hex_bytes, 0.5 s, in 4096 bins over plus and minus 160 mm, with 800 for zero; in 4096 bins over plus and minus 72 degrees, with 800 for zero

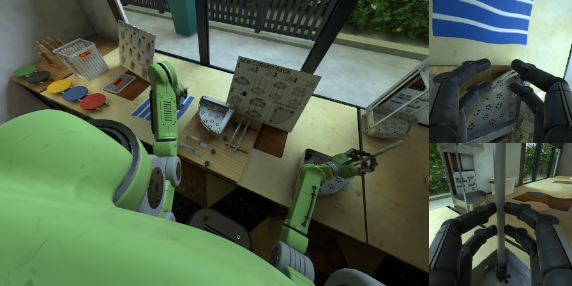R 609 524 250, 97 -1 26, 26 -1 -97, 6, tips 18 -11 146, 18 11 146, -18 11 146, -18 -11 146. L -172 492 563, -1 85 53, 32 -50 80, 27, tips 18 21 147, 18 -21 147, -18 -21 147, -18 21 147. Base. Camera 670, 0 85 53, 100 0 0

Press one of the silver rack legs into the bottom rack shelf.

6D8802801800800800FFF800800800800800800800800800800800800800800800800800800CA0800800800800800800800800800800800800800800800
